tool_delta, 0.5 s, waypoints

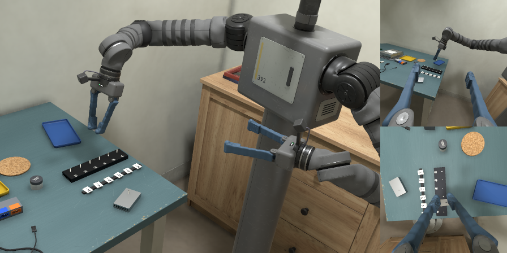R -213 698 1174, -18 96 -22, -80 -1 61, 19. L 202 569 987, -84 7 53, 53 -4 85, 124. Camera 833, 6 49 87, 99 -12 0

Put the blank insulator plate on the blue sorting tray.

R452672535492510525499 L500500500
